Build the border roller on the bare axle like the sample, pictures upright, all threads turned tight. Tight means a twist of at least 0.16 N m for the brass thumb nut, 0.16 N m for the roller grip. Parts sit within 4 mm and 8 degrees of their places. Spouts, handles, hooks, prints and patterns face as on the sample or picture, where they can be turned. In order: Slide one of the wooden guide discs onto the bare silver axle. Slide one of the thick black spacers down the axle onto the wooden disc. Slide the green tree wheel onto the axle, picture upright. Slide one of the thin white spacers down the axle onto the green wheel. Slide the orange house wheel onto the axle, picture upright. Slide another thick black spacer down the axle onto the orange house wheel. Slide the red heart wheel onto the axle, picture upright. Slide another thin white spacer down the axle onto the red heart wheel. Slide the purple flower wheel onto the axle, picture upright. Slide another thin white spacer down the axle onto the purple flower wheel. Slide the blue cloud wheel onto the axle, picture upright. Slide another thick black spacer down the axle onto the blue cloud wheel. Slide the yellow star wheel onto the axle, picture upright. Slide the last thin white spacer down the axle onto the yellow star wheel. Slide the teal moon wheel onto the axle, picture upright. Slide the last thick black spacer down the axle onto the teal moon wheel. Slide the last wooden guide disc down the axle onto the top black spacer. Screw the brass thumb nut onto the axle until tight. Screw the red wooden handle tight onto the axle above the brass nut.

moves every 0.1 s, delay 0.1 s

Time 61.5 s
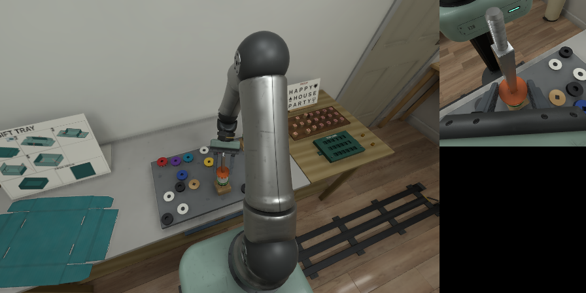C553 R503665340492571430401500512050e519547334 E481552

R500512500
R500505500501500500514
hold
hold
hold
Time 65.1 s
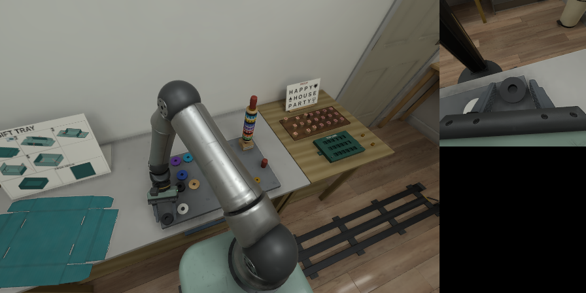C553 R447697305510572431401500486059e476573336 E481552

hold
R500500500500500500476
hold
hold
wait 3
R502489501
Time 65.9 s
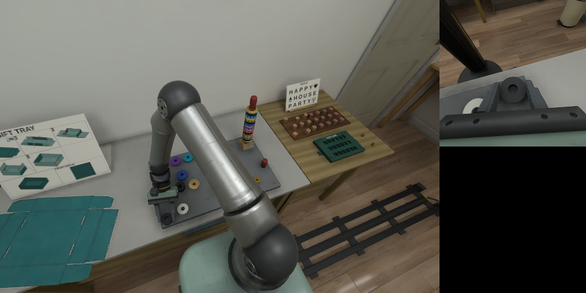C553 R447697305510572431401500486045e476573336 E481552

R504476502500499500500
R508464505
R514457509500498500500e523465489
R520454513500498500500
R524457515500498500500
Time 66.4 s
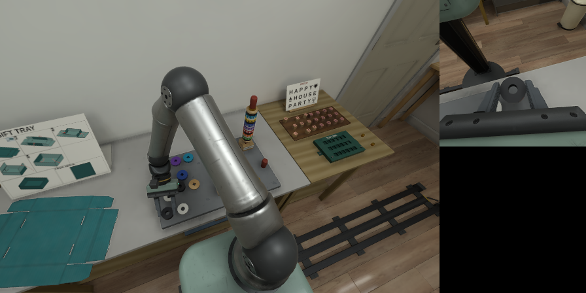C553 R450683308511572432401500484045e483560332 E481552

R526459516499497499500
R528460518499496499500
R528461518500497500500
R528461517500497500500
R528460517499497499500
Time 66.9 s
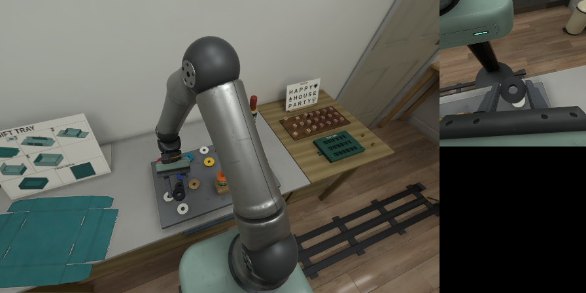C553 R465659317514572432402499480045e498543323 E481552

R527460518499497499500
R527460518
R528461517500498500500
R530464519500497500500
R532467521
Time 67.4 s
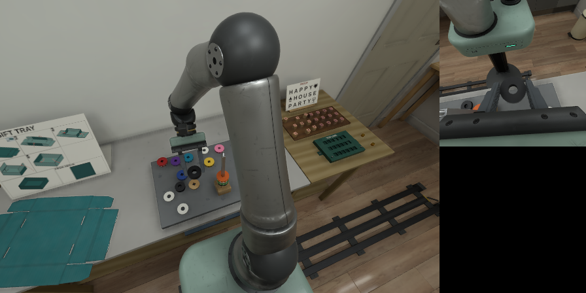C553 R481637327517572433403500475045e509533312 E481552

R536475524499498500500
R539483524500497500500
R533492520
R524498515500498499500
R512501508
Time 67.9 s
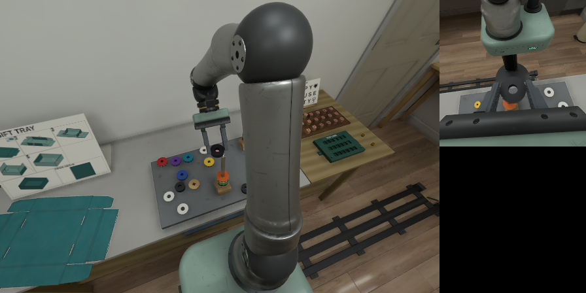C553 R500624339519572434404499471045e517530310 E481552

R503501503
hold
hold
R501504498
R502507496
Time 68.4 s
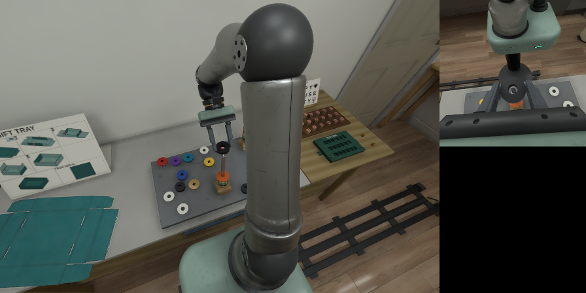C553 R503625341521572434405500470045e517531311 E481552

R501511497
R500514499
R500516500
R500517500
R500523500
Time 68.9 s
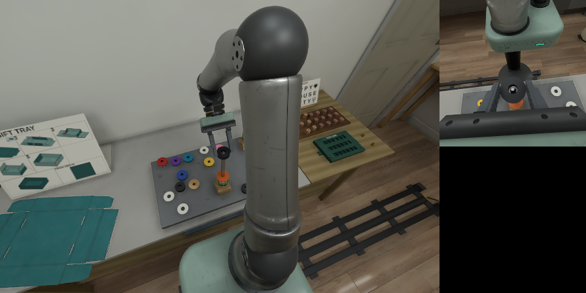C553 R504631340521572434405500470045e517532313 E481552

R500531501
R500540501
R500547500
R500550500
R500547500
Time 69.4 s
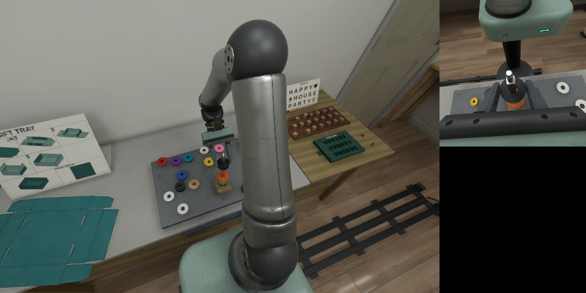C553 R504651340521572433405500470045e514540325 E481552

R500536500
R499524500
R499512500
R500504500500500500514
hold
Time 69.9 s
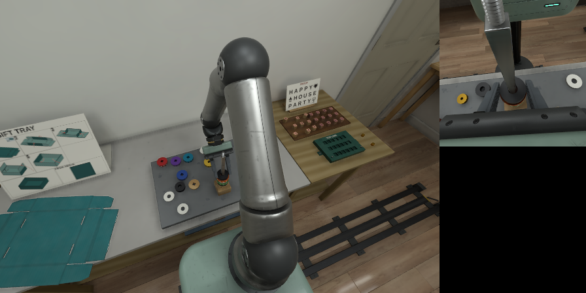C553 R504668340521572434405500470045e511550335 E481552

R500500501
hold
R500500500
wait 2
R494500511500501500500
R487500524500503500500
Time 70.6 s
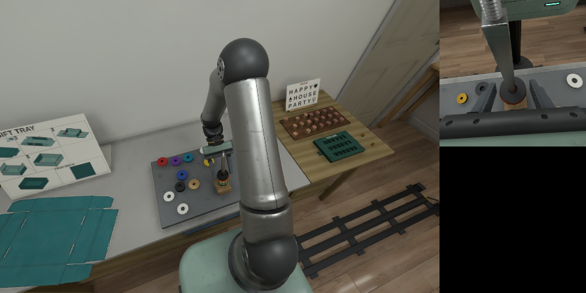C553 R504668340521572434405500470059e511550335 E481552

R476503530500506500500
R467506531500510500505
R460510528500514500500
R457512523500516500500
R456513517500517500500e494522513
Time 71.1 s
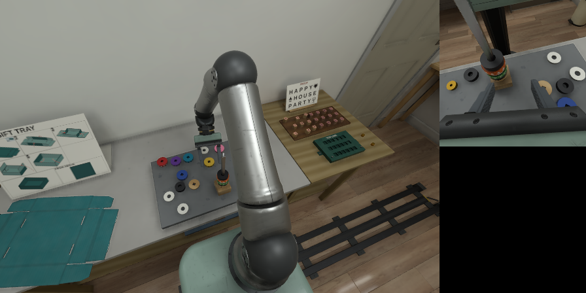C553 R489671355511572431401500485064e507560342 E481552

R456514514500517501500
R456514514501517501500
R455513515501518500500
R456513515500518500500
R456513515500518501500
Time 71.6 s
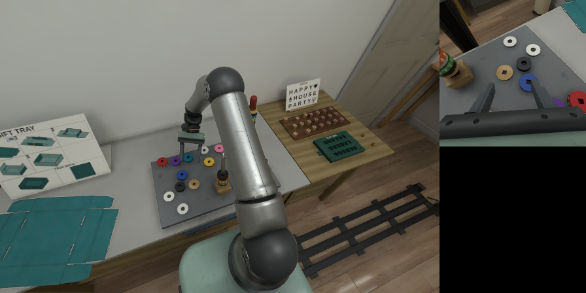C553 R464678365488572432402500517064e502572348 E481552

R456514514501517501500
R456514514501517500500
R456514515500518500500
R458513515500517500500
R466510512500514500500
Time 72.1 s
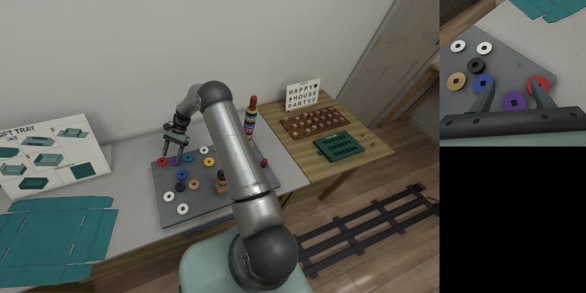C553 R440686373466572439413500549064e496584351 E481552

R475507508501510501500
R488504504501506501500
hold
hold
R498510498
